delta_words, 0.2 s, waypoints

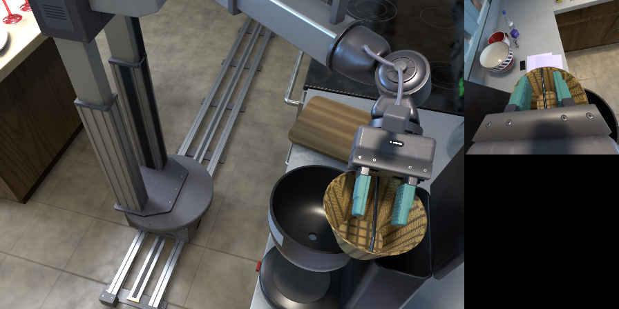R 188 436 273, -25 49 -84, -96 1 29, 40. Camera 855, 0 76 65, 100 1 0

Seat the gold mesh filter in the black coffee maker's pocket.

R right 0 tipaway 0 close 39
